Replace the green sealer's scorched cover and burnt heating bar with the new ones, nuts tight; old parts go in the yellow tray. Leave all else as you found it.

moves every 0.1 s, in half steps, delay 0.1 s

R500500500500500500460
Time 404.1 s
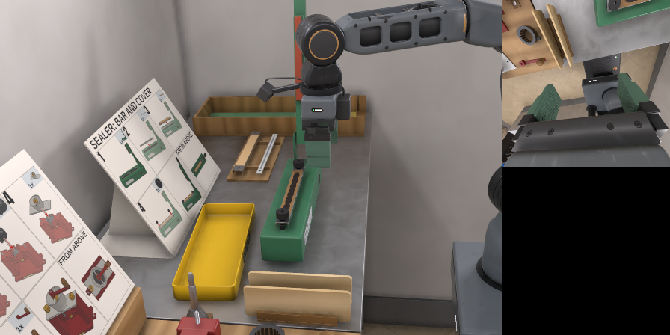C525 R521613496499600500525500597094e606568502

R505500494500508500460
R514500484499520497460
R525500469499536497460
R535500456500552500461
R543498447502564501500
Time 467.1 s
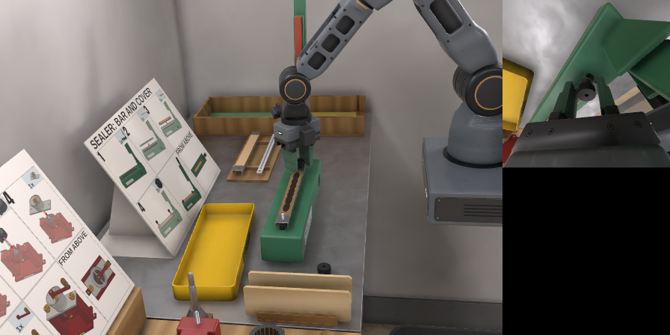C525 R516658581500600500592500540034e577550579

R500500500500608500500
R500500500500608500500
R500500500500606500500
R500498500500608500500
R500500500501608498500
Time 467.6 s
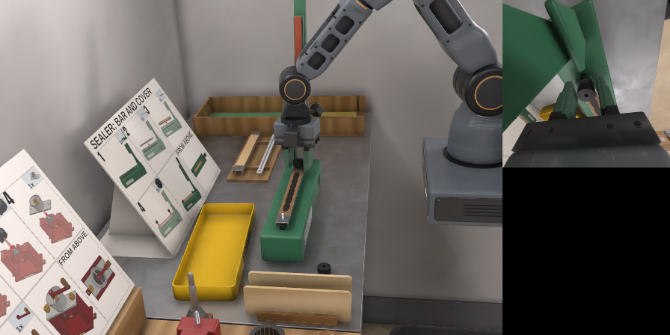C525 R516658581500600500588500453034e577550579

R499500502501606498500
R500500500502600501500
R500498500502564501500
R500500500500524500500
hold
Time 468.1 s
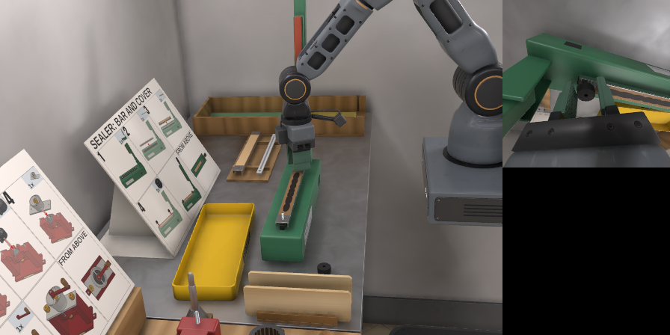C525 R516658581500600500522500402034e577550579

R500500500500500500466
hold
hold
hold
hold
hold
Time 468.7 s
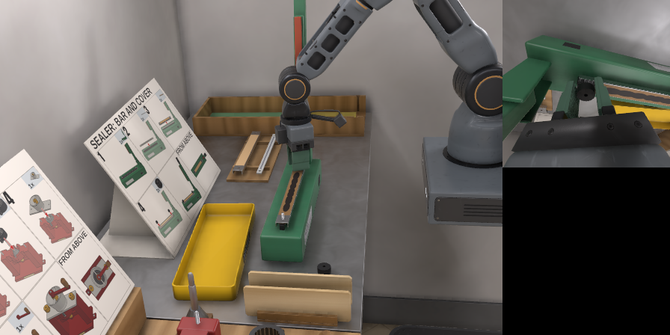C525 R516658581500600500520500402025e577550579

hold
hold
R500500500500492500500
R500500500500456500500
R500500500500416500500
R500500500498396499500
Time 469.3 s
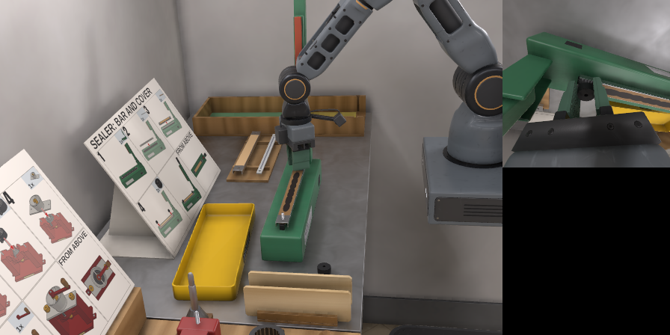C525 R516658581500600500533500406024e577550579

R500500500498392499500
R500500500498392499500
R500500500498392499500
R500500500498394499500
R500500500498394499500
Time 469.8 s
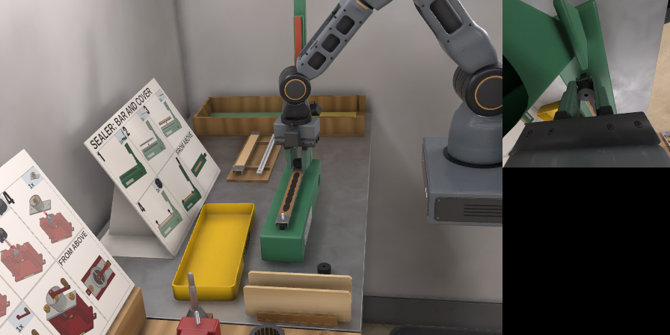C525 R516658581500600501599500485024e577550579

R500500500498392499500
R500500500498392499500
R500500500498394499500
R500500500498392499500
R500500500498392499500
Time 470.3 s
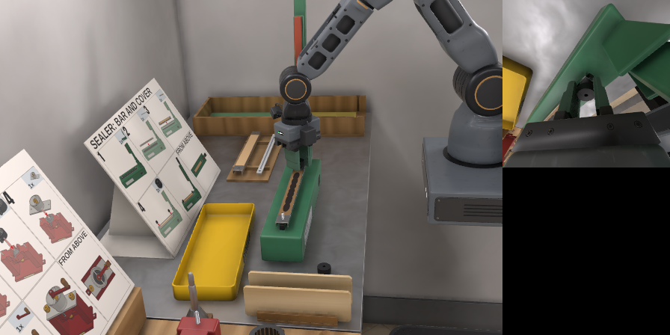C525 R516658581499600500567500574024e577550579

R498500499498394499500
R498500499498392499500
R498500499500398500500
R498500499500438500500
R498500499500478500500
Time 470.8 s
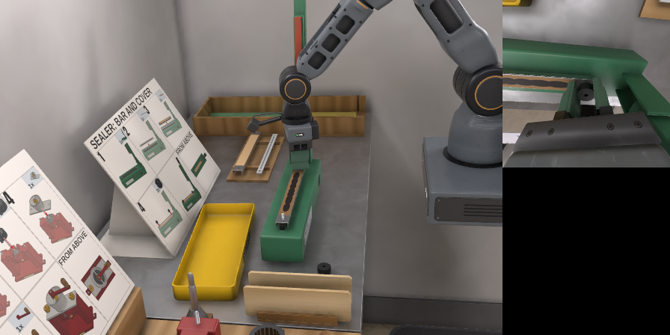C525 R516658581500600500485500599024e577550579

hold
hold
R498500499500500500510
hold
hold
hold
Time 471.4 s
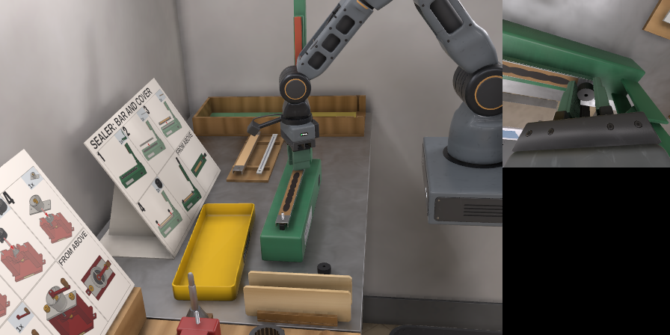C525 R516658581500600500475500597025e577550579

hold
hold
R500500500500508500500
R500500500500544500500
R500500500500584500500
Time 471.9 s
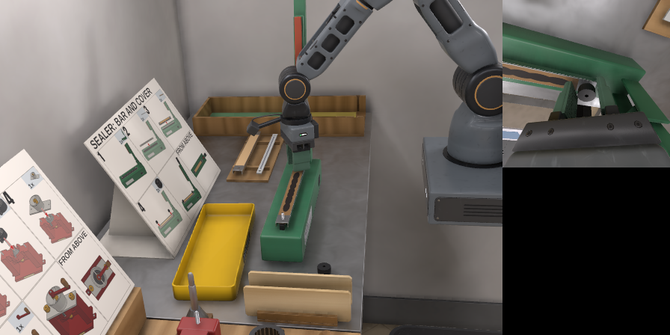C525 R516658581500600500481500598034e577550579

R500500500500604500500
R500500500500608500500
R500500500500608500500
R502500501500606500500
R502500501500606500500
